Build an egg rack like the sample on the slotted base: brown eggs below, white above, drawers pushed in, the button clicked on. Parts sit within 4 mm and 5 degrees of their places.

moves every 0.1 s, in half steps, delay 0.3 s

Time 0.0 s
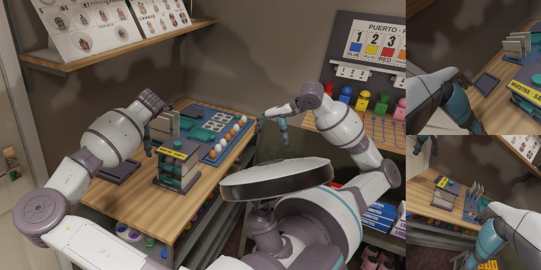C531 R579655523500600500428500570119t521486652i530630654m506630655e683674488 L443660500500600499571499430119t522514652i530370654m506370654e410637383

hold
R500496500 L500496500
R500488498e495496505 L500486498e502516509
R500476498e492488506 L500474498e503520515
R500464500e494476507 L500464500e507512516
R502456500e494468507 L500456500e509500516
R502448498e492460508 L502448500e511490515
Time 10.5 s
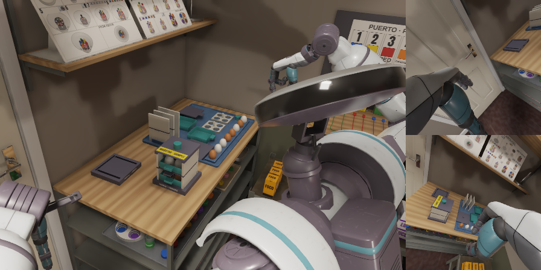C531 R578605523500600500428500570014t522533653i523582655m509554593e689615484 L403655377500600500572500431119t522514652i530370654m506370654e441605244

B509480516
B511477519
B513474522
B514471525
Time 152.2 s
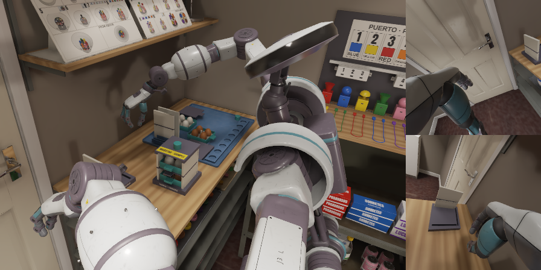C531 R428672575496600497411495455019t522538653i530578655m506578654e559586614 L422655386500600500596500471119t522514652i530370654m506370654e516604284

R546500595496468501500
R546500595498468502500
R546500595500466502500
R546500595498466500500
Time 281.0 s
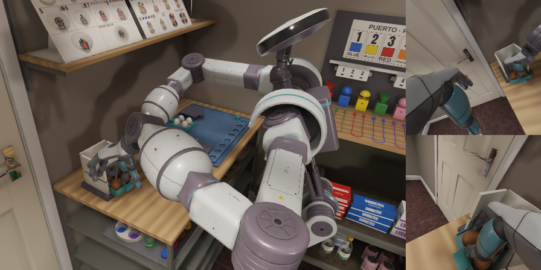C531 R415713508503598482400502494022t522529653i523589655m509554585e494615612 L438655442500600500596500471119t522514652i530370654m506370654e532604341

R500500498499492504500t501500500i499500500m500500503
Rm500500503
hold
Rt499500500m500500502
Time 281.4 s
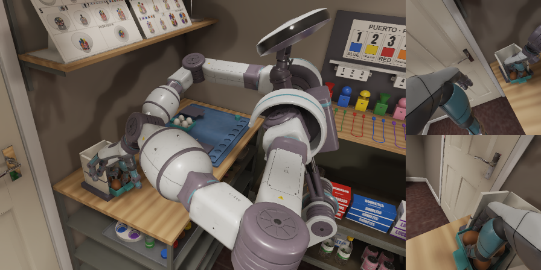C531 R415713508501598481401499487022t521529653i522589655m509554588e495615614 L438655442500600500596500471119t522514652i530370654m506370654e532604341

hold
hold
Rt500504499i500498499
Rt501508499i501494499m500500498
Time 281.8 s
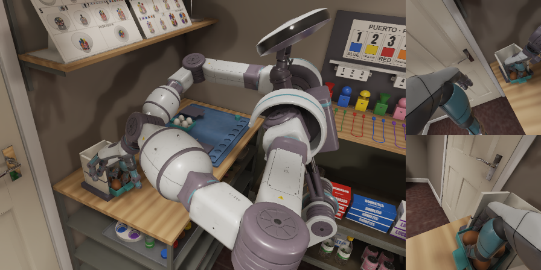C531 R415713508501598481401498485023t521528653i522588655m509554591e495615614 L438655442500600500596500471119t522514652i530370654m506370654e532604341

Rt501511498i501490498m500500496
hold
Rt501511498i501490498m500500496
Rm500500496
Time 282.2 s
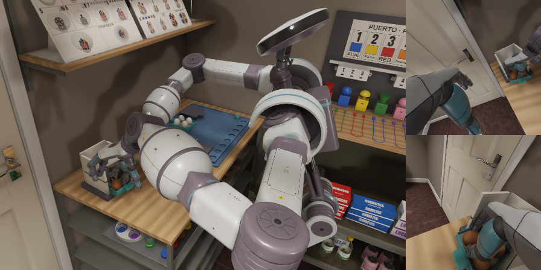C531 R415713508501598481401498485021t521530653i522588655m509554590e495615614 L438655442500600500596500471119t522514652i530370654m506370654e532604341

Rm500500496
Rm500500496
hold
R500498500m500500497
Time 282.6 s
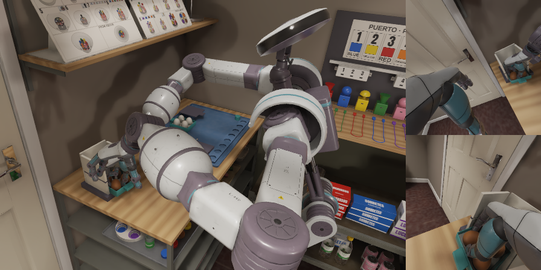C531 R415713508501598481401498485020t521530653i522587654m509554585e495615614 L438655442500600500596500471119t522514652i530370654m506370654e532604341

R500496500
R500492500m500501498
R500490500
R500492500
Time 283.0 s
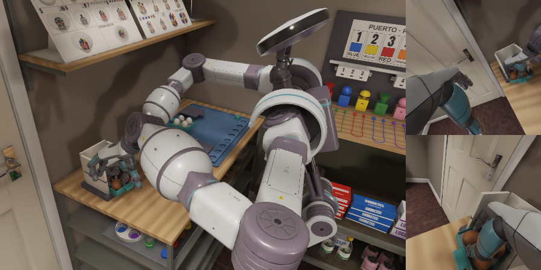C531 R415713508501598481401498485020t521530653i522587654m509554581e495615614 L438655442500600500596500471119t522514652i530370654m506370654e532604341

hold
hold
hold
hold
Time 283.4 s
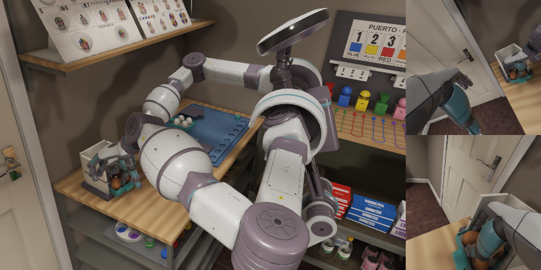C531 R415711508501598481401498485021t521530653i522587654m509555579e496614614 L438655442500600500596500471119t522514652i530370654m506370654e532604341

R500500498
R500498498
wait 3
R500490500
R504478501e501482504
R509470498e503476507
R513468495e505476507
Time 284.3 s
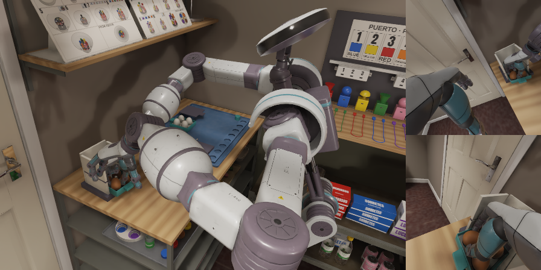C531 R415710508501598481401498485021t521530653i522587654m509555579e496614614 L438655442500600500596500471119t522514652i530370654m506370654e532604341

R515462495e505474507
R518462494e505474507
R518470494e505478507
R513472495e503480505
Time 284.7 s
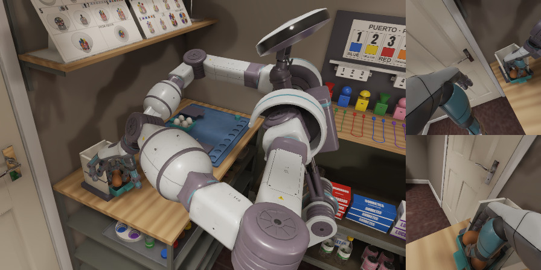C531 R417703507501598481401498485021t521530653i522587654m509555579e496609616 L438654442500600500596500471119t522514652i530370654m506370654e532604341

R507482497e503488505
Re502496502
hold
R500502500
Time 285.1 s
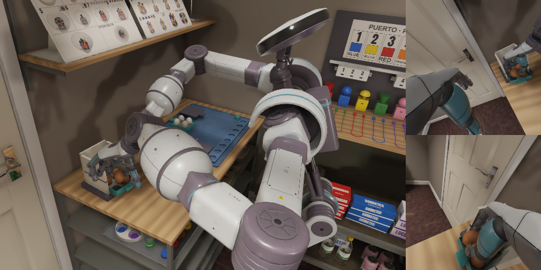C531 R420698506501598481401498485021t521530653i522587654m509555579e497606617 L438655442500600500596500471119t522514652i530370654m506370654e532604341

hold
hold
R518482492
R538462486e508476512
